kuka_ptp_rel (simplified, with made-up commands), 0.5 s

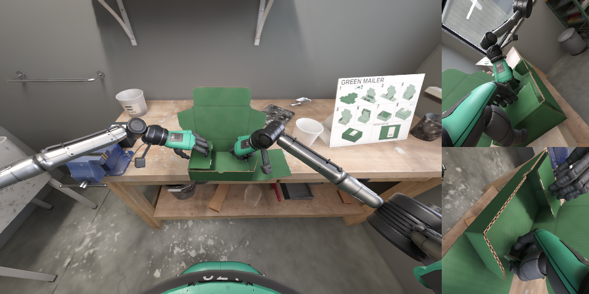R joints 42 36 -51 102 44 -68 -42, 517 -115 24, 41 -34 -85, 21 94 -27, 18, tips 15 41 123, 23 53 120, 3 95 124, -12 88 122, -27 70 109. L joints 62 56 -74 100 116 -42 -75, 474 94 76, 25 -29 -93, 3 96 -29, 61, tips 15 -10 124, 21 -86 125, 4 -85 125, -12 -85 121, -28 -87 110. Torso joints 325. Base. Head 0 43. Camera 100 0 503, 70 0 -71, 0 -100 0

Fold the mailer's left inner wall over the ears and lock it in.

R: GRIP(3.2)
L: PTP_REL {A1 9.84, A2 -4.11, A3 -10.73, A4 3.90, A5 -30.52, A6 3.55, A7 22.63}
L: GRIP(59.9)
L: SET_index({index_x -0.9, index_y 1.1, index_z -0.1})
